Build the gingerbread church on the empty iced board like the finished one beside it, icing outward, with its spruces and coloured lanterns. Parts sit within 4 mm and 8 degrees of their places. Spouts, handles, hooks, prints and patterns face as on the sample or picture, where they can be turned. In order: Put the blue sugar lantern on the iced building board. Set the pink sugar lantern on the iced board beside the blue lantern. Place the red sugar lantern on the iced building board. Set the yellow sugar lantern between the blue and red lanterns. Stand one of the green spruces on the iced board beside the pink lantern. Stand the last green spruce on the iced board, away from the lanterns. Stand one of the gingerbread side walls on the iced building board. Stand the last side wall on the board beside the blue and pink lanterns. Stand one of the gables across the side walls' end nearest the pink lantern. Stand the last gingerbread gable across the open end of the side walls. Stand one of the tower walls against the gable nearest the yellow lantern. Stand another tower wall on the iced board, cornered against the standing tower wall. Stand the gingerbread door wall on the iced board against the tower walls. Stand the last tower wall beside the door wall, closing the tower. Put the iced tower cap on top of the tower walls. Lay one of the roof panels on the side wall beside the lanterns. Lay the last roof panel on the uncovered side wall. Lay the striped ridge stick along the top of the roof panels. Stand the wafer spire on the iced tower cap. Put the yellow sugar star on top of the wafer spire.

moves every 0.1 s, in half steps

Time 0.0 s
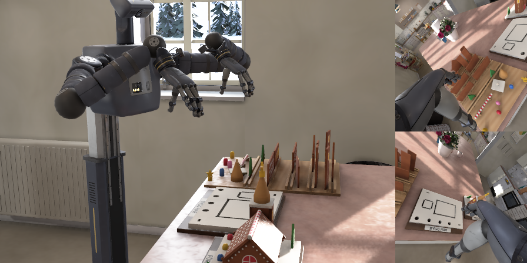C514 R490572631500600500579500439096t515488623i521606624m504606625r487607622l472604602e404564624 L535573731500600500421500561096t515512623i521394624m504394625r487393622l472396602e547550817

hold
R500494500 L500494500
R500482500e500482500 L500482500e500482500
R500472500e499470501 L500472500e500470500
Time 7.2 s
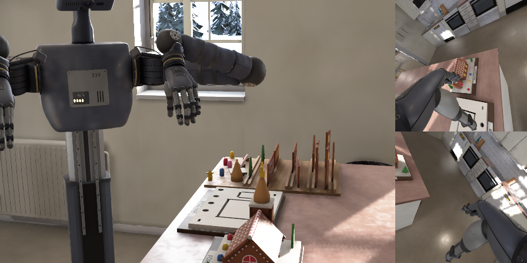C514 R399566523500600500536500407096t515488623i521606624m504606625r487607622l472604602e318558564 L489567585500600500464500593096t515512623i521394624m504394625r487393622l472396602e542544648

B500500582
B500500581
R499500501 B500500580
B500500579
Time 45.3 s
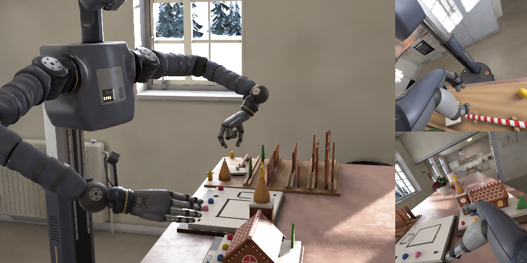C514 R488618551557544569582480446096t515488623i521606624m504606625r487607622l472604602e374563534 L532623730498600499597502524035t515478624i524428625m506428625r490460566l479461560e499549774

L511524614501494499500
L509524605501494499500
L508524592501494499500
L505524568
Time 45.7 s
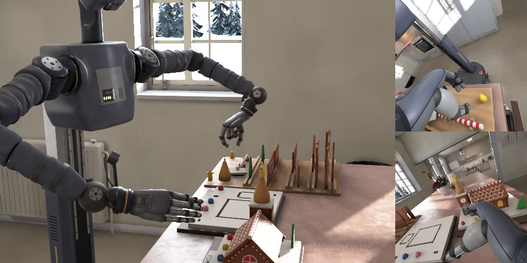C514 R488618551557544569582480446096t515488623i521606624m504606625r487607622l472604602e374563534 L534629753499600499596501528035t515478624i524428625m506428625r490460566l479461560e495544778

L502524538
L501518516501500499500
hold
hold
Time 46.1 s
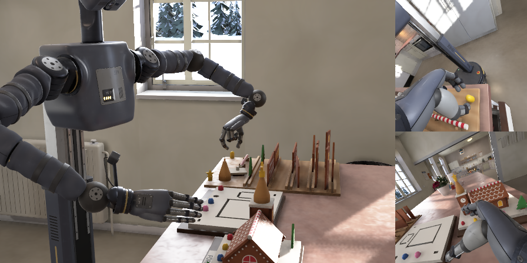C514 R488618551557544569582480446096t515488623i521606624m504606625r487607622l472604602e374563534 L534633758500600500596500528035t515478624i524428625m506428625r490460566l479461560e495545778

hold
hold
L500512500t500496500i500504500m500505500
L500526500
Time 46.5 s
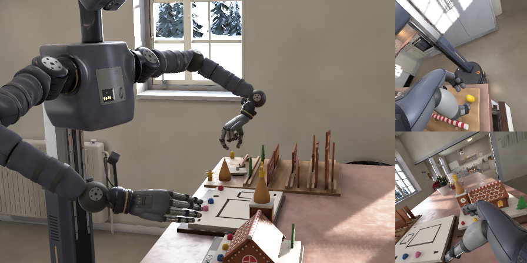C514 R488618551557544569582480446096t515488623i521606624m504606625r487607622l472604602e374563534 L534633758500600500596500529034t515478624i524429625m506429625r490460566l479461560e495545777

L500532500i500504500m500505500
L500528500t500497500i500504500m500505500
L500518500t500497500i500504500m500505500
Li500504500m500505500
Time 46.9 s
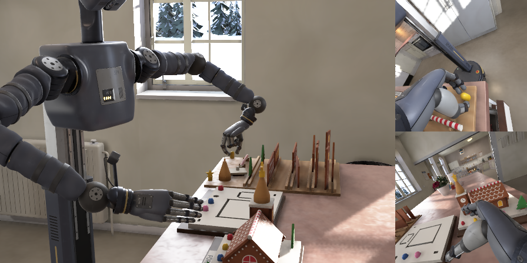C514 R488618551557544569582480446096t515488623i521606624m504606625r487607622l472604602e374563534 L534639758500600500596500529023t515473624i524434625m506436625r490460566l479461560e497548776

Lt500497500i500505500m500505500
Lt500497500i500505500m500505500
Lt500497500i499505500m500505500
Lt500496500i499505500m500505500
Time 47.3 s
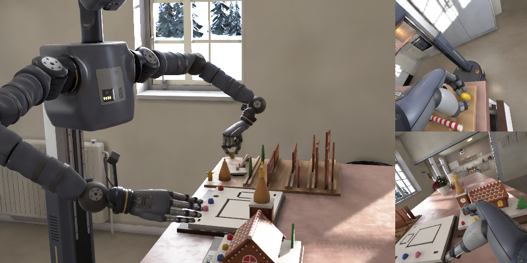C514 R488618551557544569582480446096t515488623i521606624m504606625r487607622l472604602e374563534 L534639758500600500596500529015t516471624i524439625m506441625r490460566l479461560e497548776

Lt499499500i500505500m500501500
Lt499501500i500505500
Lt500496499i500501499m500503498
Lt501489497i499502498m500506497r500500498l500499498
